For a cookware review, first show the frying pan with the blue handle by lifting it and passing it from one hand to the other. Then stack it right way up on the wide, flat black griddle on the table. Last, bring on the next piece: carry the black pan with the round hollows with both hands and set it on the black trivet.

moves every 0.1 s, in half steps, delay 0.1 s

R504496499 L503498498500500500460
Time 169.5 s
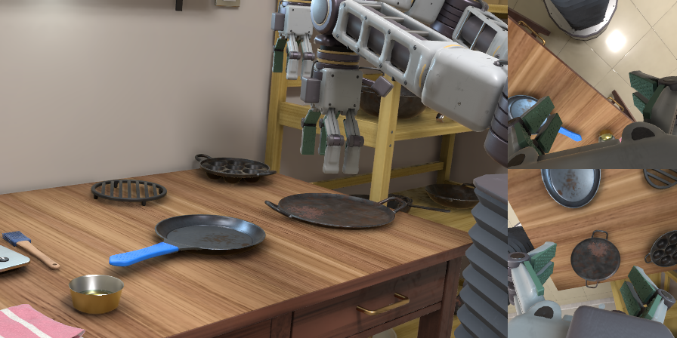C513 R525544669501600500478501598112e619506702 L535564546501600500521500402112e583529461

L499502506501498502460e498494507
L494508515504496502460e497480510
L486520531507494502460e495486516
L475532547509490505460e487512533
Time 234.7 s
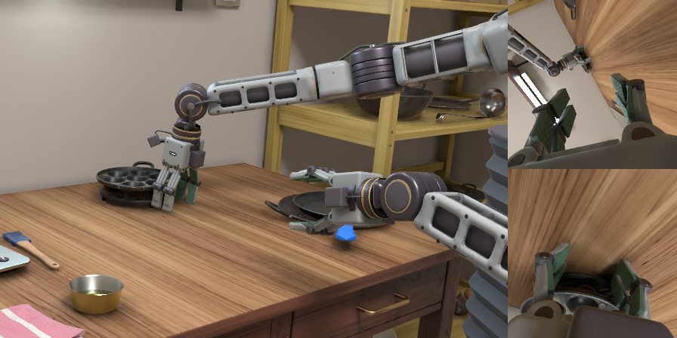C513 R466620681487599506452499412081e571539669 L531587572439529574504594467070e630580453

R515490496
R529474488
R540458477
R545438473
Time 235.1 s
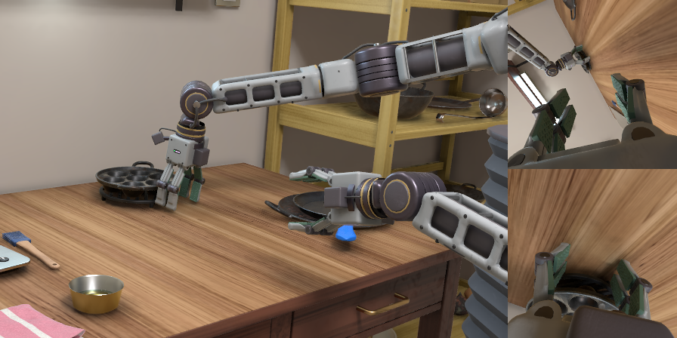C513 R470616679487599508452500413080e577537677 L531587573439529574504594466070e630580453

R546422472
R550414469
R553418467
R556424467
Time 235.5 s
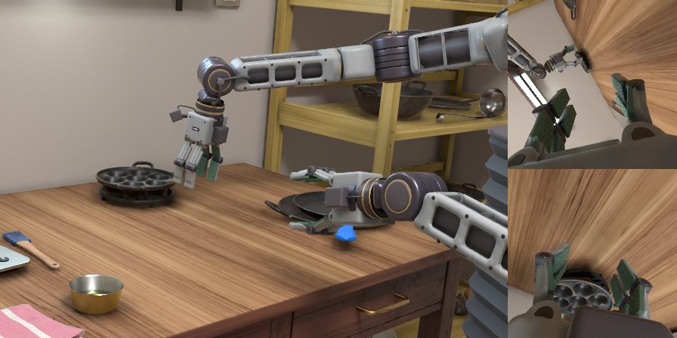C513 R479602674486599508452500412080e584531686 L531587572439529574504594467070e630580453

R556432467500500500500
R545448473
R531464481
R517480489
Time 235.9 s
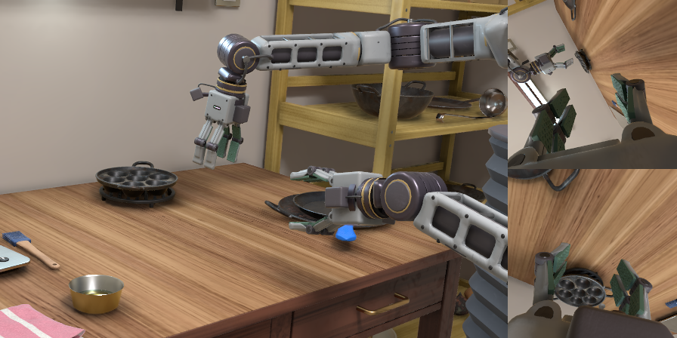C513 R490590669486599508452500412080e594524694 L531587572439529574504594467070e630580453

hold
hold
hold
hold
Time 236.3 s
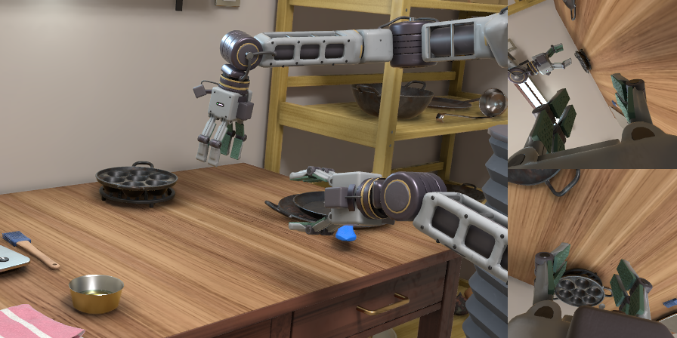C513 R490589668486599508452500412080e594524694 L531587572439529574504594467070e630580453

hold
hold
hold
hold
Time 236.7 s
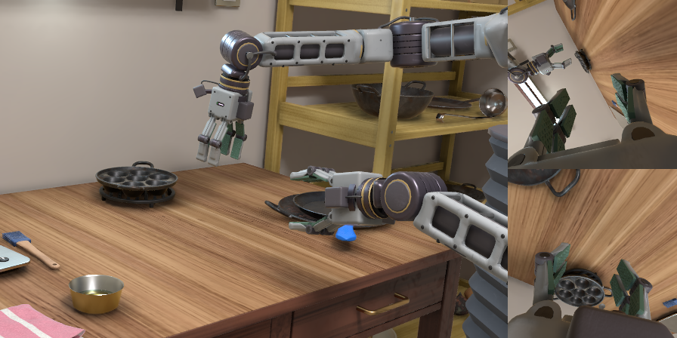C513 R490589668486599508452500412080e594524694 L531587572439529574504594467070e630580453

hold
hold
hold
hold
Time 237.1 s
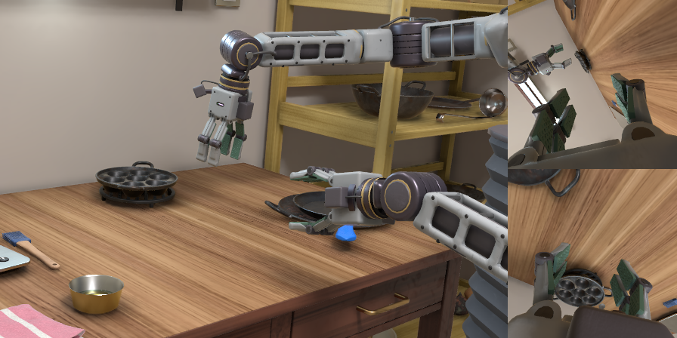C513 R490589668487599508452500412080e594524694 L531587572439529574504594467070e630580453

done
